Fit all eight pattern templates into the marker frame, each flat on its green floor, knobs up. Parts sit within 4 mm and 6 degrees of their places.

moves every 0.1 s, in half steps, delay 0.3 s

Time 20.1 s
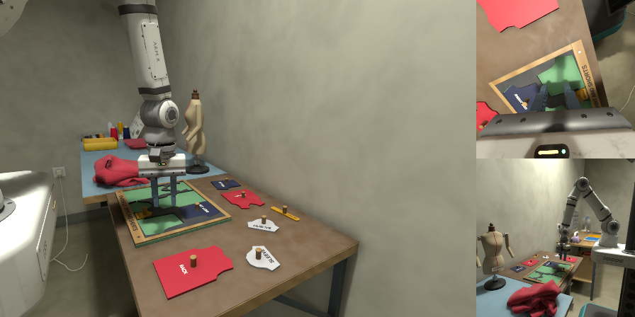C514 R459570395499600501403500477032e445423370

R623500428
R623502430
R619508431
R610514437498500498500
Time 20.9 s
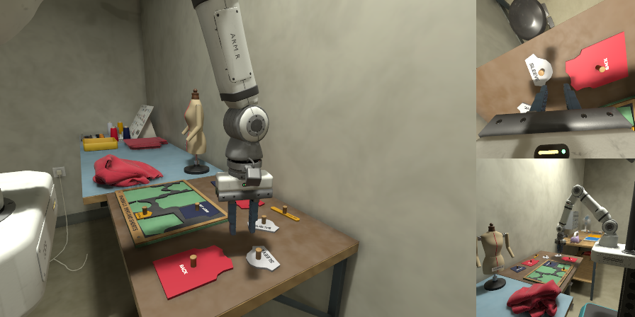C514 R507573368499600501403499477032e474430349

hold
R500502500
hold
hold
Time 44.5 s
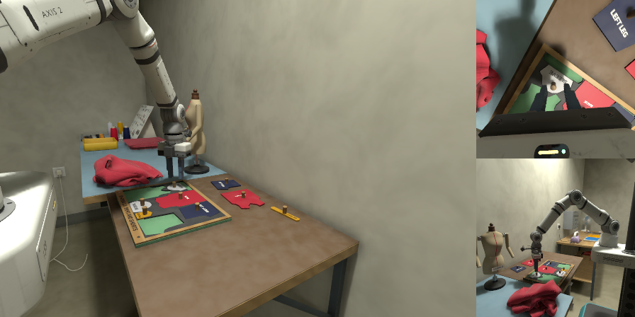C514 R446572464500600500594500467032e432449399

R618500545502538500500
R614504544502536500500
R603508538500532500500
R579518530500524500500
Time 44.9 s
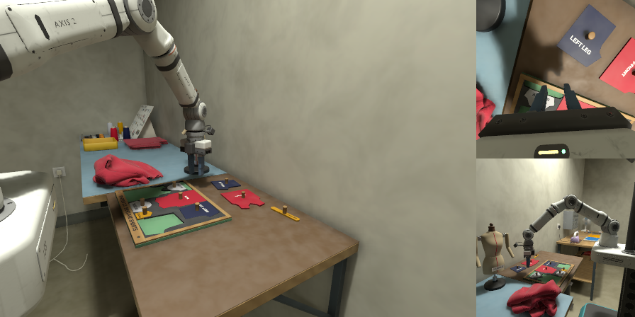C514 R467572472500600500584500446032e443461401

R555524522502518498500
R529520513502510498500
R511512506
hold
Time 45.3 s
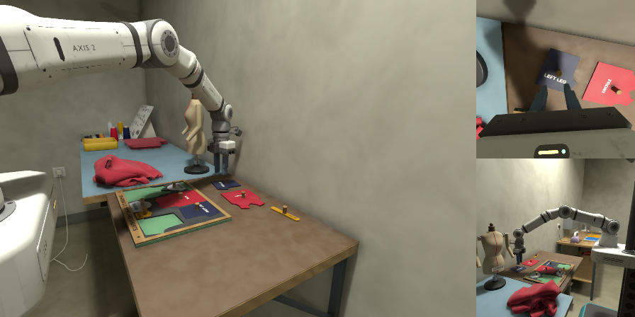C514 R487574480499600500571500430032e452478403

hold
R500500500
hold
hold
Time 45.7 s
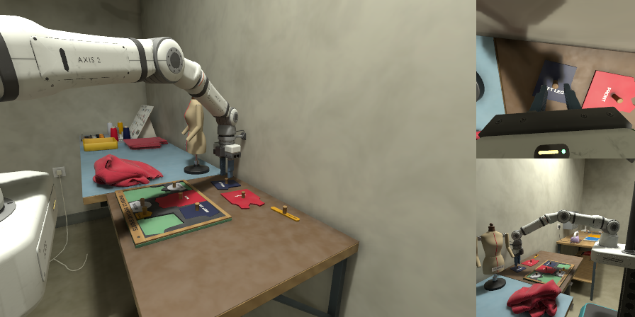C514 R489577481500600500569500428032e453481404

R500506500
R500512500
R500520500
R500522500
R500522500
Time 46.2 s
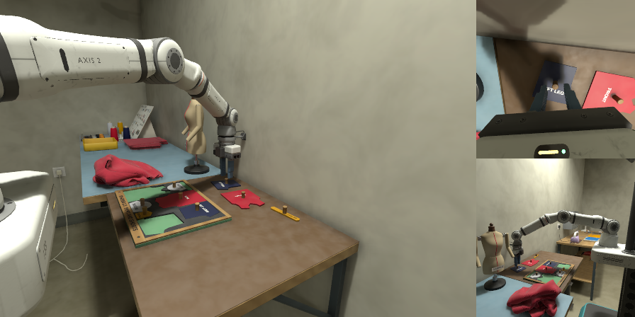C514 R489578481500600500569500428032e453482404

R500518500500500500468
R500510500
R500504500
hold
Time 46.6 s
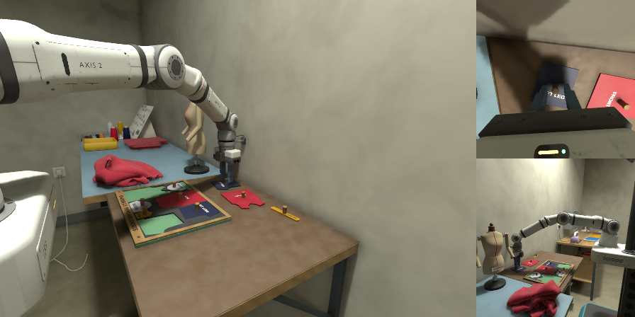C514 R489583481500600500569500428029e453486404

hold
hold
hold
hold
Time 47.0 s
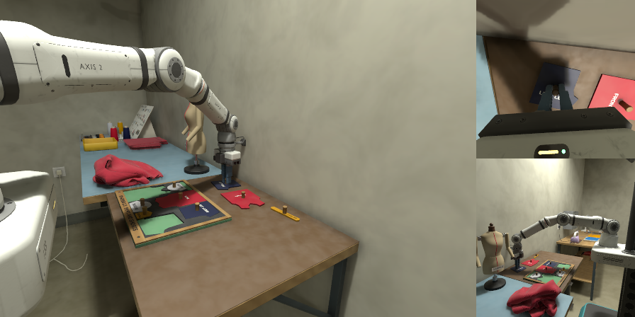C514 R489583481500600500569500428012e453486404

R497492494
R491480485
R481456461500498500500
R468440435500494500500
R454438405500492500500
R444452384498492500500
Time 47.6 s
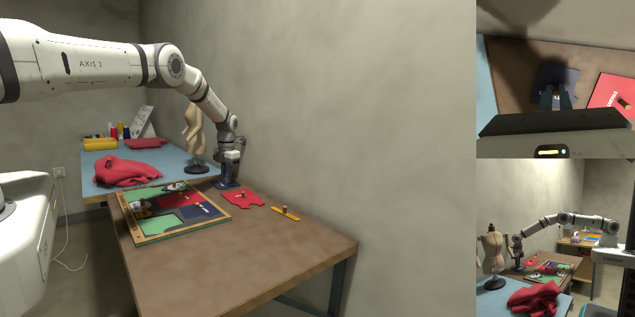C514 R488581479500600500569500428012e452477403

R440474371498492502500
R437490367498490502500
R437498367498490500500
R437500367498490500500
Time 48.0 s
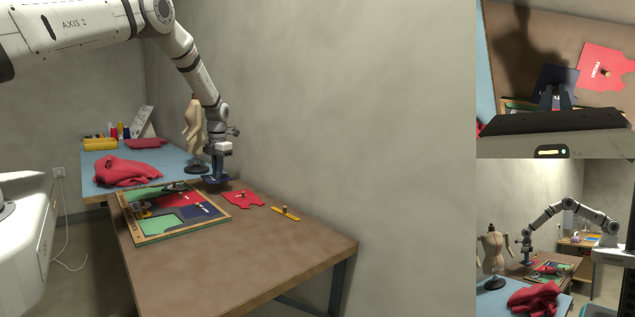C514 R478570459500600501573500432012e448448393

R437500367498490500500
R437500369498490500500
R438500373498490502500
R441504381498492502500
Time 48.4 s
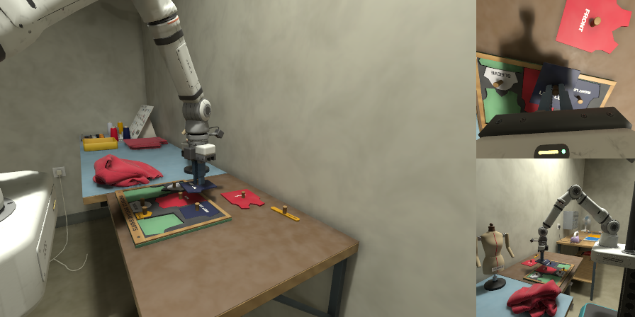C514 R465569431500600501578500437012e443432382

R456512404498494500500
R467520433
R481532463498498500500
R493540483
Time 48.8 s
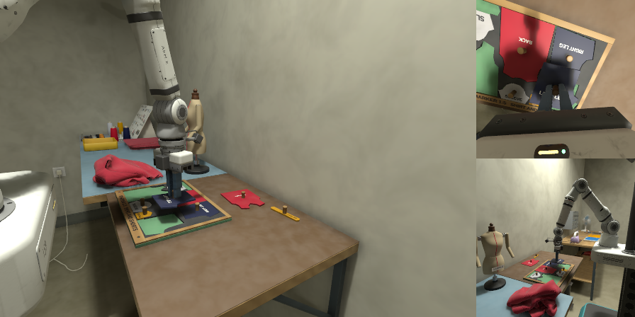C514 R453570405500600501581501442012e439424375

R499532496
R500518500
R500506500
R500502500
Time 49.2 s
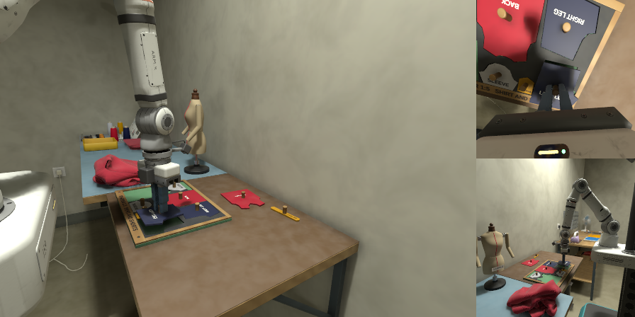C514 R450577398500600500582500443012e441428379

hold
hold
R498504500
R498508500
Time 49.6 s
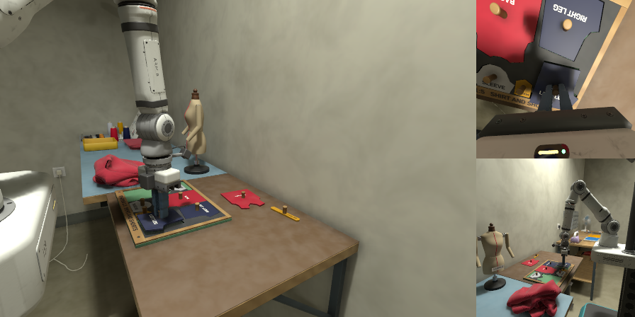C514 R450578398500600500582500443012e441429380

R500508500
R500508500
R500506500
R500506500
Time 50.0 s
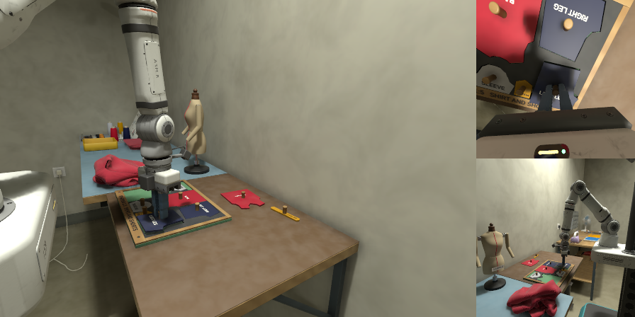C514 R450579398500600500582500443012e442430381

R500506500
R500506500
R500504500
hold
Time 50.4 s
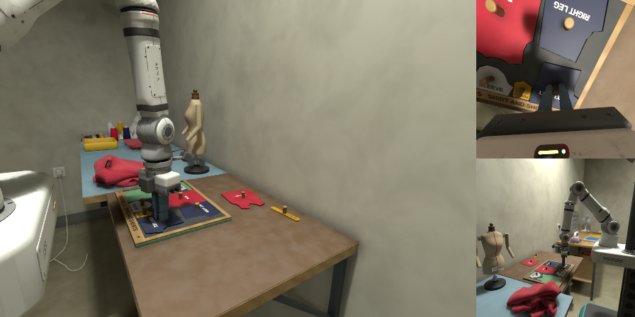C514 R450581398500600500582500443012e442431382

hold
R500502500502500500512
hold
hold
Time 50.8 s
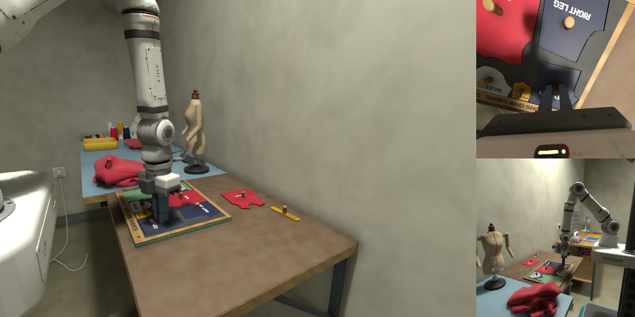C514 R450581398500600500582500443012e442432382

hold
hold
hold
hold
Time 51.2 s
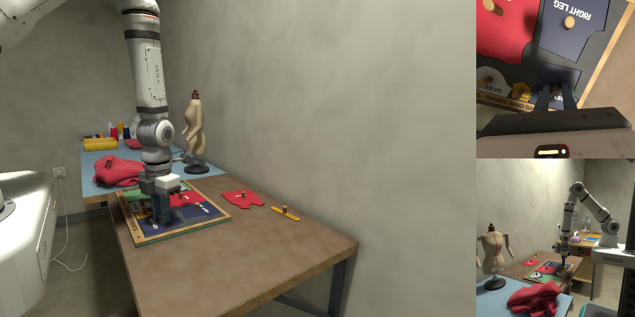C514 R450582398500600500582500443024e443432382

hold
R500490500
R500480500500500500508
R506462501
R515450503
R540454509500502500500
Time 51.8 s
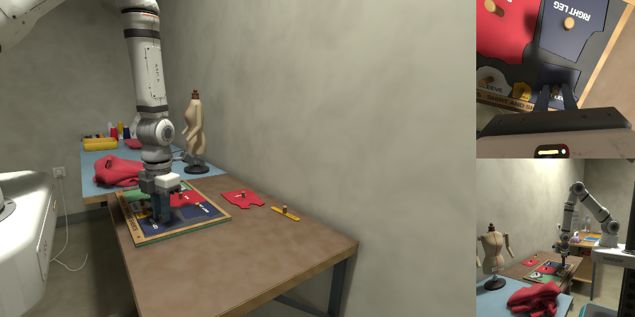C514 R450580398500600500582500443024e442430381

R566468514498506500500
R598486523498510500500
R621496528500510500500
R634500530500512500500
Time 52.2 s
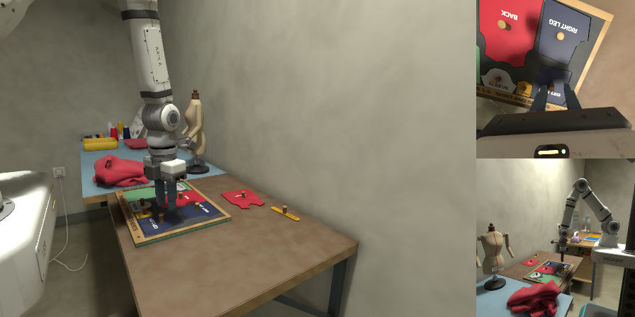C514 R458571400500600500581500442032e443425373

R638500531500512500500
R638500533500512498500
R638500533500512498500
R638500531500512498500
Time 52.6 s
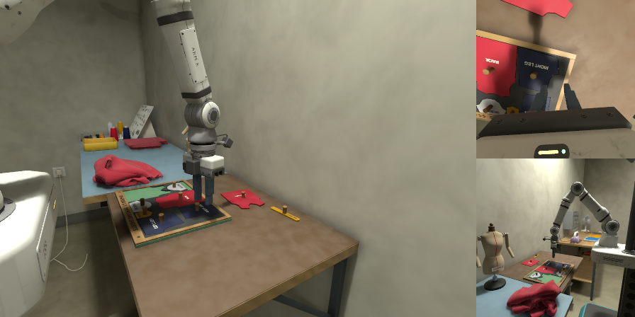C514 R484570407499600500576501435032e457430371

R636502532500512498500
R630506531500512498500
R621512528502512500500
R596524523502508500500
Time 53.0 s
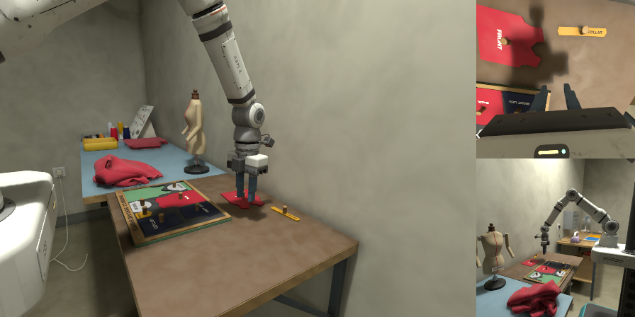C514 R516571414499600500569500428032e470442371

R568532518500506498500
R536526510
R515516505
hold
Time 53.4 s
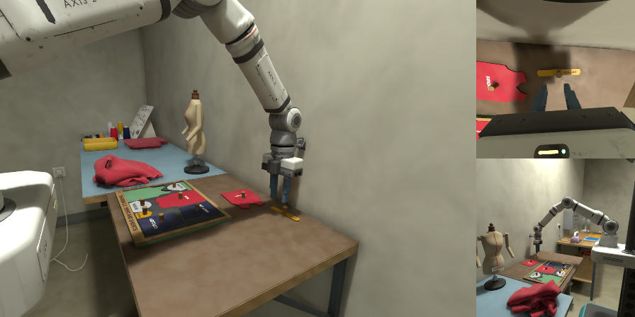C514 R534575418499600500565500424032e480456373

R500502500502500500500
hold
hold
R498506500
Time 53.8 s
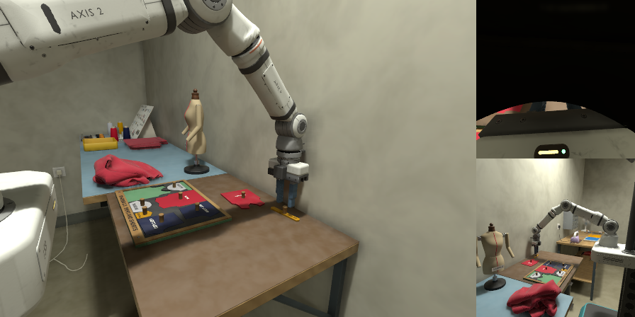C514 R536577419500600500565500424032e481459373

R498512500
R500520500
R500522500
R500522500
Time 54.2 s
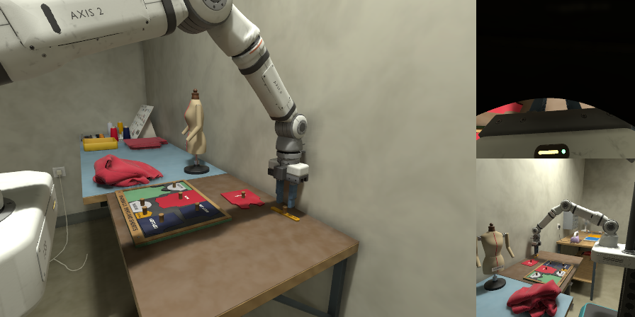C514 R536578419500600500565501424032e481460373

R500516502500500500468
R500510500
hold
hold
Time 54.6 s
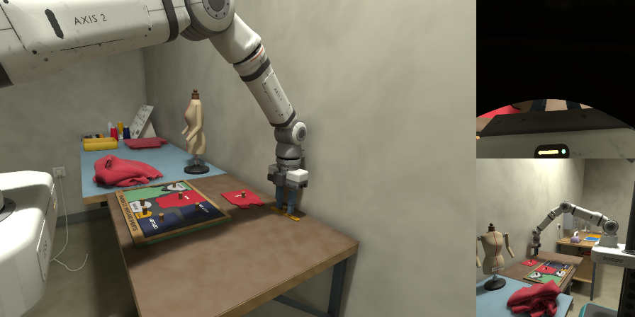C514 R536583419500600500565501424030e482463374

R500500500
hold
hold
hold
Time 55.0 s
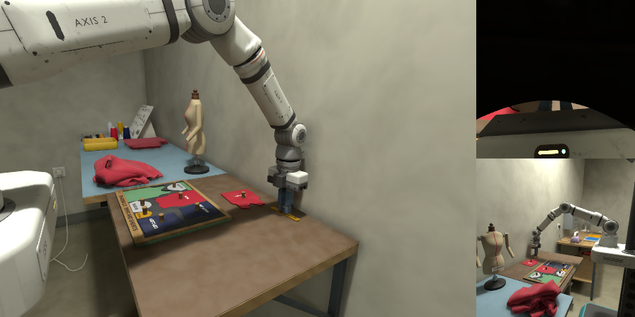C514 R536583419500600500565501424012e483463374

hold
R494492503
R487482506
R467458518500502500500
R445440531
R419438547500502500500
R399454559500504500500
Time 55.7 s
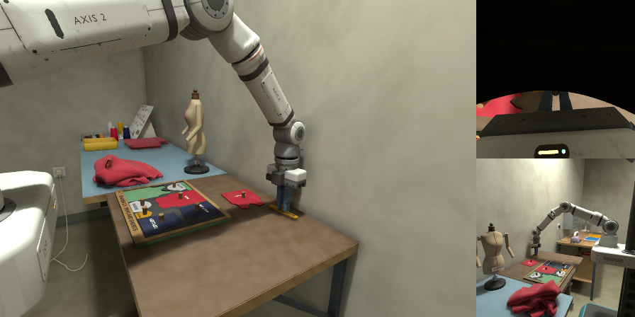C514 R533580421500600500565501424012e480460375

R386476566
R382490568500504500500
R382498568500504500500
R382500568500506502500
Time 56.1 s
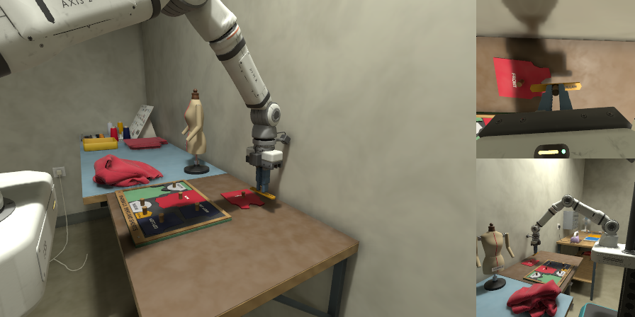C514 R513570432500600500563500422012e468449380

R382500568
R382498568500504502500
R381498569500504500500
R382500568500504500500
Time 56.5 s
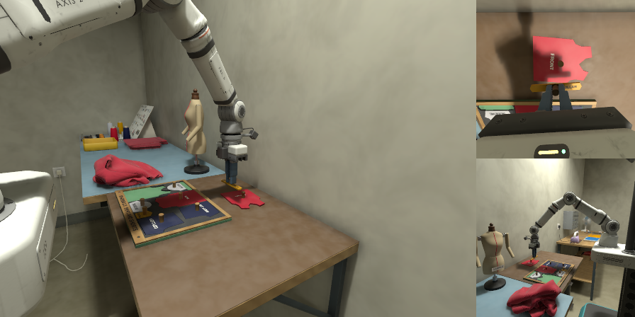C514 R489570446500600500560500420012e454447388

R388510565502504502500
R399520559502504502500
R419532545
R443538533500502500500
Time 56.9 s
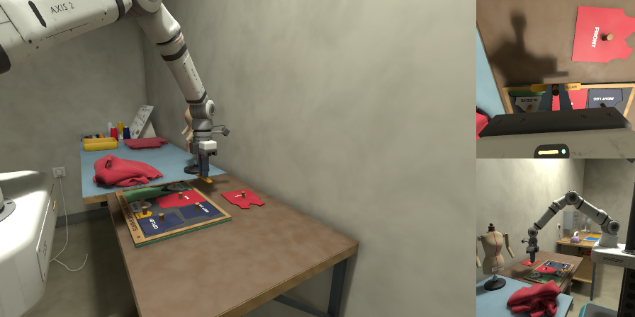C514 R464570461500600500558500418012e441449396

R471532518
R487518508
R496506501
hold
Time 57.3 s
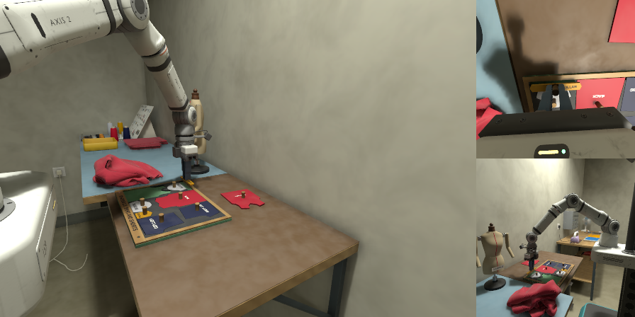C514 R451577468500600500556500417012e434455402

R502500500
hold
hold
R500502500
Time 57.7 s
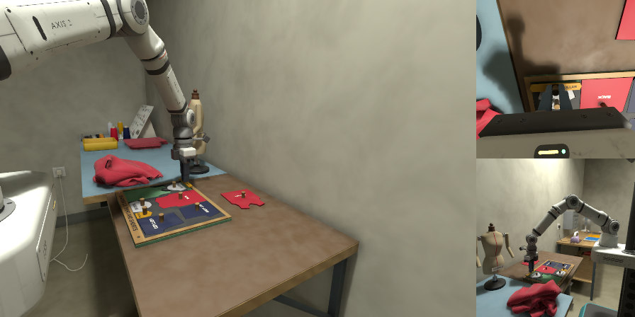C514 R451578468500600500557500418012e434456402

R500506500
R500510500
R500510500
R500508500
R500506500
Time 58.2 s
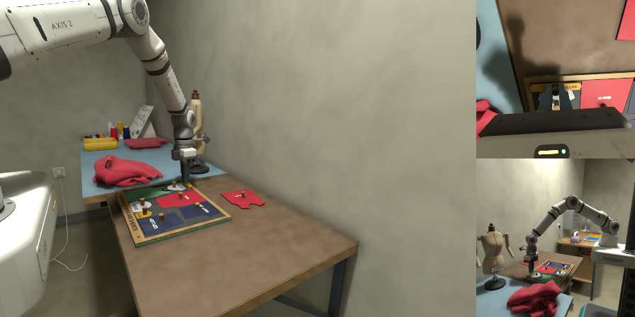C514 R451579468500600500557500418012e434457403

R500506500
R500506500
hold
hold
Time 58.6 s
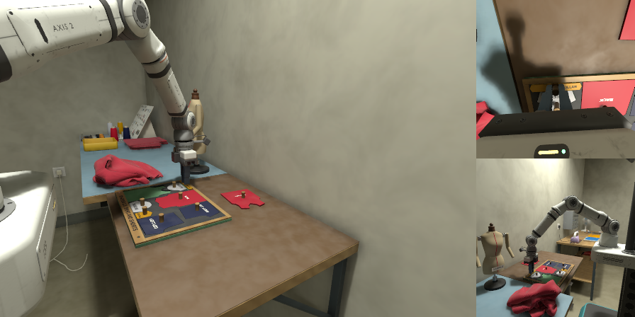C514 R451581468500600500557500418012e434458403

hold
R500500500500500500512
hold
hold
hold
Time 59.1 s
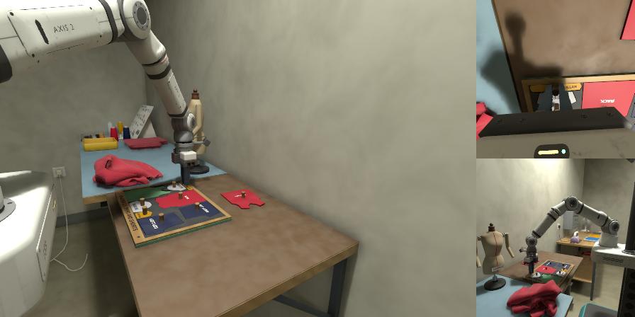C514 R451581468500600500557500418012e434459403

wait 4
R500490500
R500480498500500500508
R504464497
R513454494
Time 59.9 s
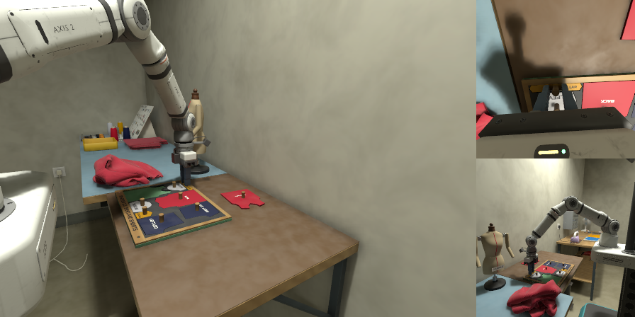C514 R451581468500600500557500417024e434458403

R538458485
R564474472
R592488461
R613496453
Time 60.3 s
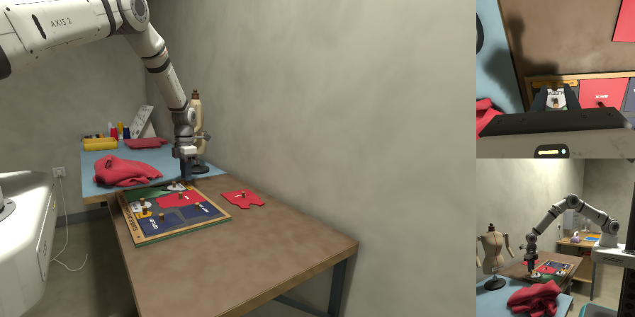C514 R453574468500600500557500418032e435453400

R627500448
R631502447
R625506448
R615510450
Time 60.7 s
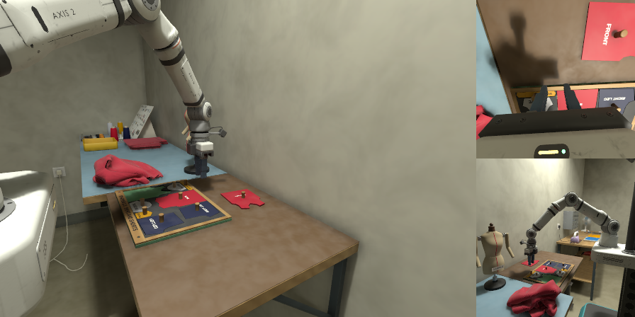C514 R473571459500600500557500418032e448451394

R590518461
R564524474
R534524486
R515514495
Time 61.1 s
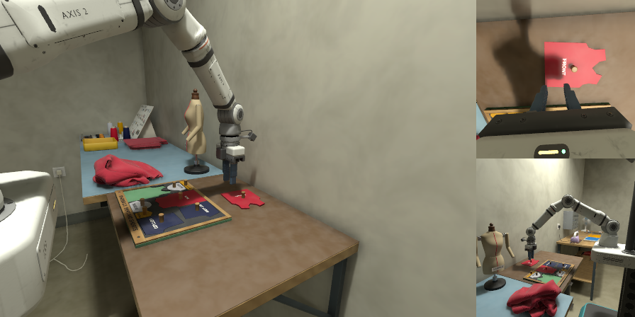C514 R498573449499600500556501417032e461455389

hold
R500500500
hold
hold
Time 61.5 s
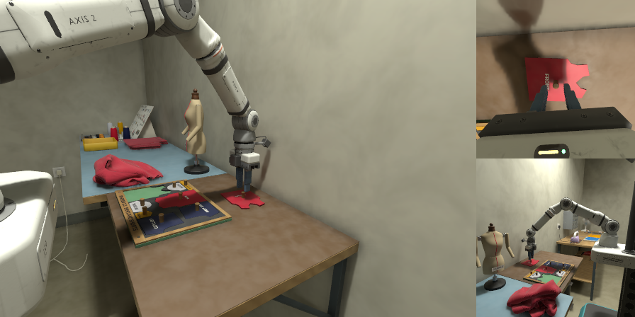C514 R505577446500600500557500418032e464458389

R500506500
R500512500
R500520500
R500522500
R500522498
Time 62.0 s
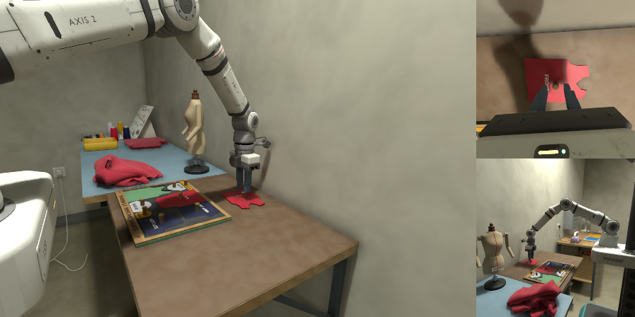C514 R505578446500600500557500418032e464459389

R500518500500500500468
R500510500
R500506500
hold
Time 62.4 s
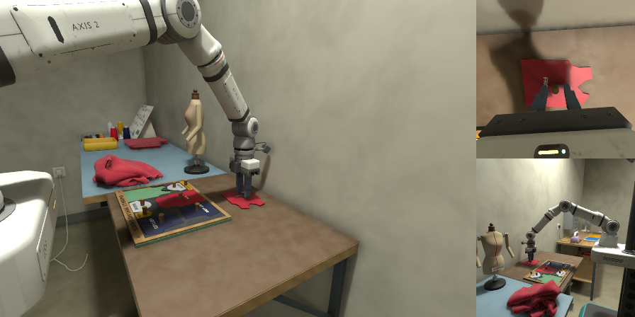C514 R505583446500600500557500418031e465462390

hold
hold
hold
hold
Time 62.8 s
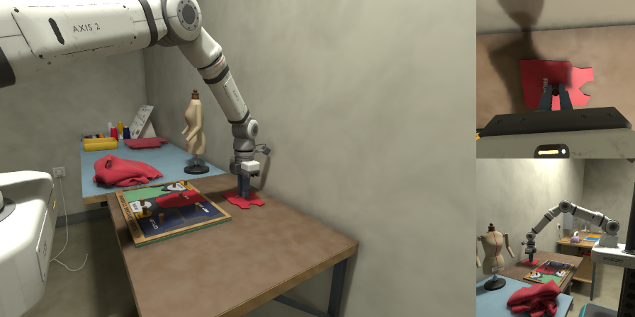C514 R505583446500600500557500418012e465462390

R494492499500498500500
R486482501500492500500
R462458503500478500500
R436438504500464500500
R405438503500448500500
R383452503500434500500
R369474504500426500500
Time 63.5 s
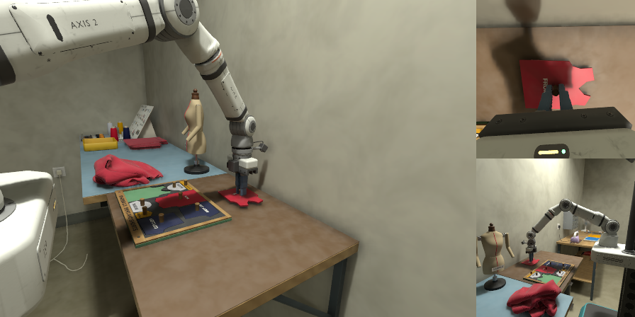C514 R500578446500600500565500424012e460454389

R365488505498424500500
R363496505498422500500
R363500505500422500500
R362500503500424500500
